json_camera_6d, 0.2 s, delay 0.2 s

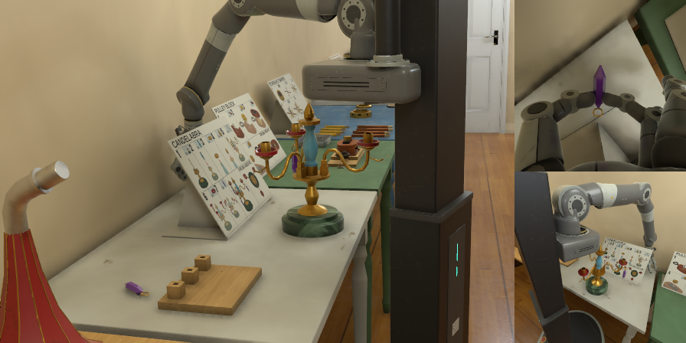R -207 22 2133, -2 93 37, 82 -20 54, 11, tips 0 -20 157, 30 106 171, 0 14 160, -30 108 170. Base. Camera 1374, -5 -97 -24
{"arm": {"position": [-0.207, 0.022, 2.133], "rotation": [-0.575, -0.317, 0.754, 0.818, -0.200, 0.539], "gripper": 0.011, "thumb": [0.000, -0.020, 0.157], "index": [0.030, 0.106, 0.171], "middle": [0.000, 0.014, 0.160], "ring": [-0.030, 0.108, 0.170]}, "base": [0.000, 0.000, 0.000]}

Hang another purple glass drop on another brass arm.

{"arm": {"position": [-0.207, -0.034, 2.124], "rotation": [-0.575, -0.319, 0.753, 0.818, -0.204, 0.538], "gripper": 0.000, "thumb": [0.000, -0.015, 0.155], "index": [0.030, 0.097, 0.175], "middle": [0.000, 0.007, 0.156], "ring": [-0.030, 0.101, 0.174]}, "base": [0.000, 0.000, 0.000]}
